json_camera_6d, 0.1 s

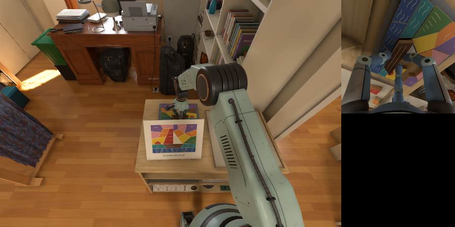R 59 12 905, 1 64 77, 1 -77 64, 27, tips 0 -26 147, 15 12 145, -16 11 145. Base. Camera 798, 0 -60 -80
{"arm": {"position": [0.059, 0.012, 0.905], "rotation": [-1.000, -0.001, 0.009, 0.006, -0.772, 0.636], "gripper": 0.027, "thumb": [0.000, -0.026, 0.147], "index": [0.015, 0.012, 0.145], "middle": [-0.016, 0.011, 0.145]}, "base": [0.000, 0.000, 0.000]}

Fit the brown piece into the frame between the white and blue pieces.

{"arm": {"position": [0.058, 0.014, 0.907], "rotation": [-1.000, -0.003, 0.005, 0.006, -0.773, 0.634], "gripper": 0.013, "thumb": [0.000, -0.018, 0.143], "index": [0.012, 0.005, 0.143], "middle": [-0.013, 0.007, 0.143]}, "base": [0.000, 0.000, 0.000]}
